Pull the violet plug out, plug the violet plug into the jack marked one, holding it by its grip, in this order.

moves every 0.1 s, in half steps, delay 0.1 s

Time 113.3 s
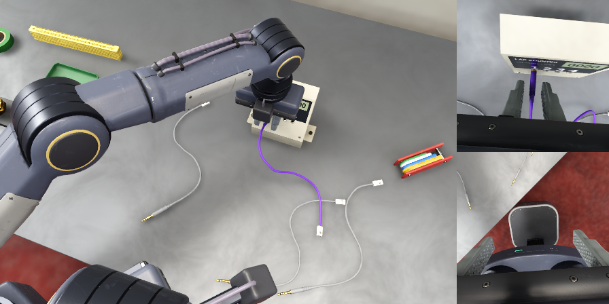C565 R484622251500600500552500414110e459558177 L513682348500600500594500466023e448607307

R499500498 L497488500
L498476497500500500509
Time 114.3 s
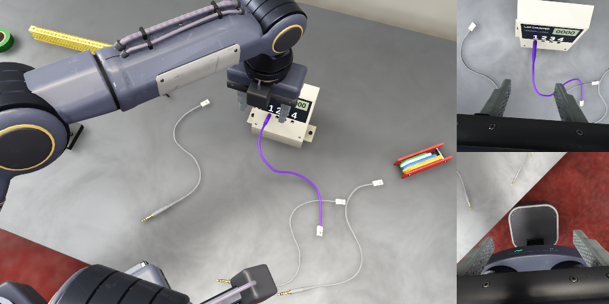C565 R484622251500600500552500414110e459558177 L510656340500600500594500465060e441591301

L497486492
hold
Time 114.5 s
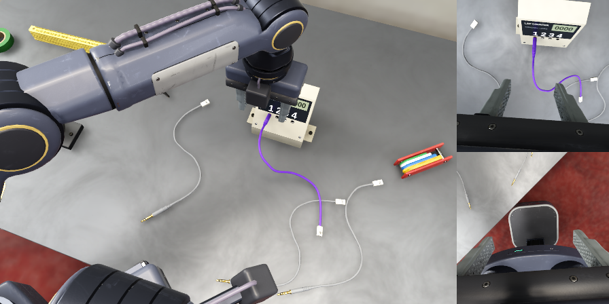C565 R484622251500600500552500414110e459558177 L510655339500600500594500465060e441591301

hold
hold
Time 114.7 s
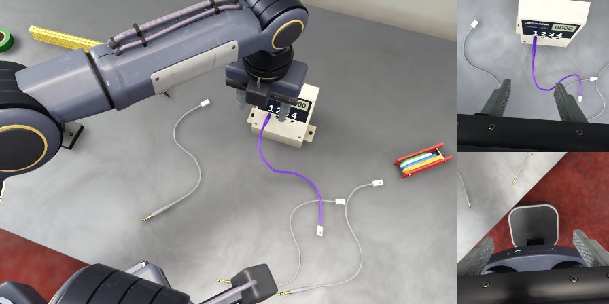C565 R484622251500600500552500414110e459558177 L510655339500600500594500465060e441591301

hold
hold
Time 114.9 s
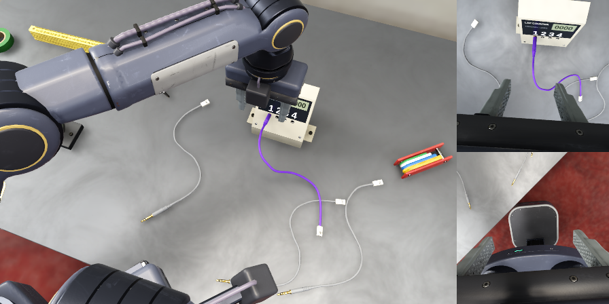C565 R484622251500600500552500414110e459558177 L510655339500600500594500465060e441591301

hold
hold
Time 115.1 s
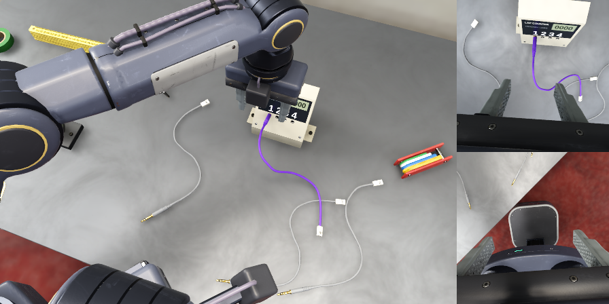C565 R484622251500600500552500414110e459558177 L510655339500600500594500465060e441591301

hold
hold
